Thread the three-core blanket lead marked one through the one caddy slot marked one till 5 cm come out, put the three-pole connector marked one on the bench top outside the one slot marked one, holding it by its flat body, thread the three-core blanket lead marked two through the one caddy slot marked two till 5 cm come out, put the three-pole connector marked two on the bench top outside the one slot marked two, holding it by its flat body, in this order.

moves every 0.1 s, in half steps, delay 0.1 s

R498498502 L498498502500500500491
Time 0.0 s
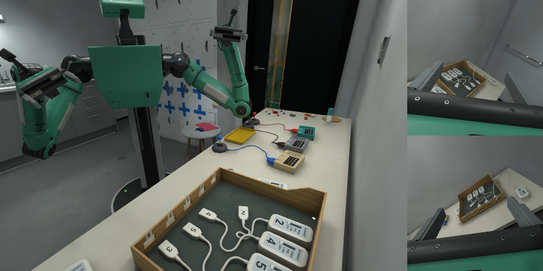C523 R397523386579517441440540431110e312593447 L521490451496511401401484502110e547572512

L500510496509498493500
L501526486527498484489
L504550472544498476500
L508572459558498469492
L510588451565502466500
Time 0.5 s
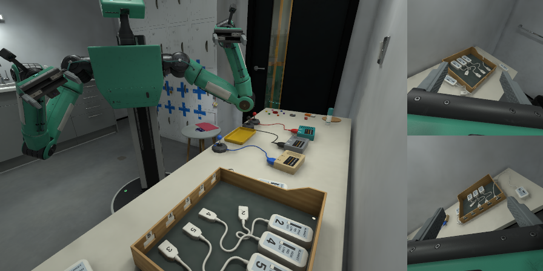C523 R397523386579517441440540431110e312593447 L522498446500533406400497499085e552565517

L510594449567506466500
L510588453562510469491
L507564467544510478500
L504542478531510485500e518408527
L504534482523510490500e508446497
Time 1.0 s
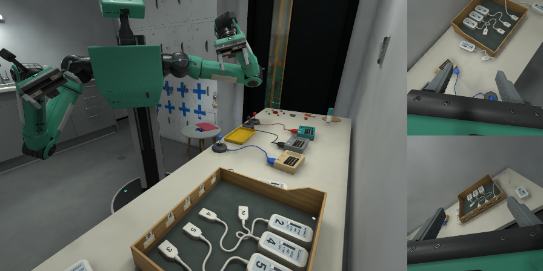C523 R397523386579517441440540431110e312593447 L524519434509574433403521510076e563534532

L504534482521510490500
L504534482521512490500
L504550472529518487491
L504576453539530485500e488538409
L505594439541542484489e485532415
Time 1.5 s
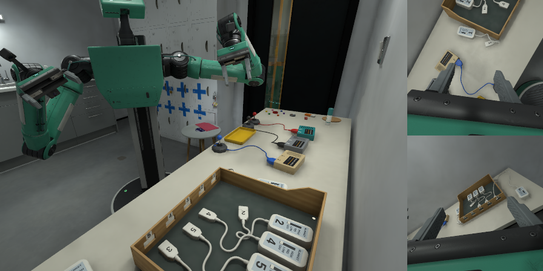C523 R397523386579518441440540431110e312593447 L526531428509587451408526529067e563532522

L507600437537550489500e482534427
L505602439530552495492e483534445
L505602439522552502500
L503602442517552509494
L501606444513550513500
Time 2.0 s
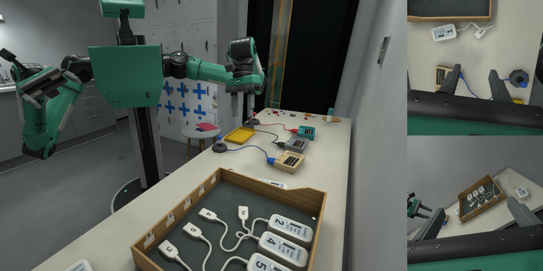C523 R397523386579518441440540431110e312593447 L528558411498597477433516573044e559540505

L501602448509546515500
L500592456506542520500
L499572466504538520500
L498550478502530518500
L497528488499520512500
